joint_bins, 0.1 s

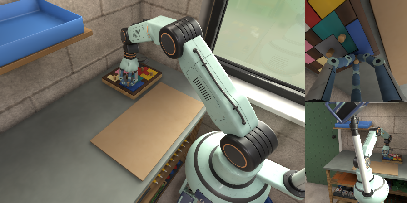R joints 112 54 70 16 63 -146, -248 -587 62, 9 -1 -100, 90 43 7, 8, tips 0 -11 146, 10 6 146, -11 6 146. Torso joints 196. Base. Camera 430 -88 737, -64 -33 -69, -51 86 7

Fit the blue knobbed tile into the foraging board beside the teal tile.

128 129 126 127 131 129 0 128 128 128 128 128 128 128 128 128 128 128 128 128
